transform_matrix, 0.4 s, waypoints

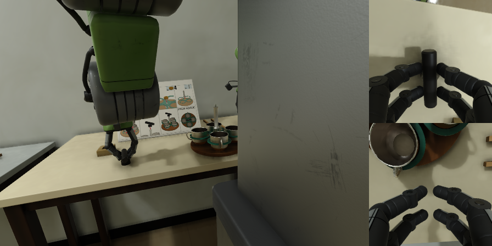R 481 -227 906, 0 0 -100, 100 -8 0, 7, tips 19 -11 147, 18 11 147, -18 11 147, -18 -12 147. L 428 280 839, 0 0 -100, -9 100 0, 15, tips 18 14 147, 18 -17 147, -18 -15 147, -18 15 147. Base. Camera -164 175 1080, 95 -19 -26, -22 -97 -8
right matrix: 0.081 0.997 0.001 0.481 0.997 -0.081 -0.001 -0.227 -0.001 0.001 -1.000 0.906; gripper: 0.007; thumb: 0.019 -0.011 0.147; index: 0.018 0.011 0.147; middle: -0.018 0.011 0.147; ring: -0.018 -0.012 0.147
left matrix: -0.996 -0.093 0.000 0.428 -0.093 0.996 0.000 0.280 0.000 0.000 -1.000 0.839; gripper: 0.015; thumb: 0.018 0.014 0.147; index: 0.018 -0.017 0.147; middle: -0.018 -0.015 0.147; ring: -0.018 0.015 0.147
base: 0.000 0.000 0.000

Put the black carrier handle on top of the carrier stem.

right matrix: -0.098 0.995 -0.015 0.485 0.995 0.099 0.027 -0.223 0.028 -0.012 -1.000 0.903; middle: -0.018 0.012 0.147
left matrix: -0.996 -0.093 0.000 0.428 -0.093 0.996 0.000 0.278 0.000 0.000 -1.000 0.855; gripper: 0.000; thumb: 0.018 -0.015 0.130; index: 0.018 0.023 0.123; middle: -0.018 0.023 0.123; ring: -0.018 -0.022 0.124
